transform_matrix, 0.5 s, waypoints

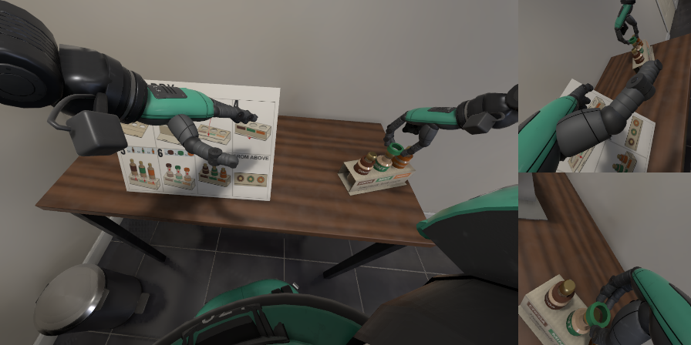R 348 -492 143, 2 1 -100, 98 22 2, 28, tips 15 23 124, 24 67 125, 6 66 125, -10 43 55, -22 42 51. L 368 -14 240, 5 -12 -99, -38 91 -14, 82, tips 116 -44 45, 27 -143 97, 3 -139 116, -7 -127 114, -17 -39 55. Base. Camera 120 -23 488, 57 -20 -80, -29 -96 3
right matrix: -0.220 0.975 0.017 0.348 0.976 0.220 0.007 -0.492 0.003 0.019 -1.000 0.143; gripper: 0.028; thumb: 0.015 0.023 0.124; index: 0.024 0.067 0.125; middle: 0.006 0.066 0.125; ring: -0.010 0.043 0.055; little: -0.022 0.042 0.051
left matrix: -0.923 -0.381 0.055 0.368 -0.385 0.915 -0.124 -0.014 -0.003 -0.135 -0.991 0.240; gripper: 0.082; thumb: 0.116 -0.044 0.045; index: 0.027 -0.143 0.097; middle: 0.003 -0.139 0.116; ring: -0.007 -0.127 0.114; little: -0.017 -0.039 0.055
base: 0.000 0.000 0.000

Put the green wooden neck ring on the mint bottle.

right matrix: -0.226 0.974 0.019 0.348 0.974 0.226 0.006 -0.492 0.002 0.020 -1.000 0.107; gripper: 0.013; thumb: 0.016 0.039 0.121; index: 0.023 0.061 0.124; middle: 0.006 0.058 0.122; little: -0.021 0.042 0.051
left gripper: 0.081; middle: -0.001 -0.139 0.117; ring: -0.003 -0.127 0.113
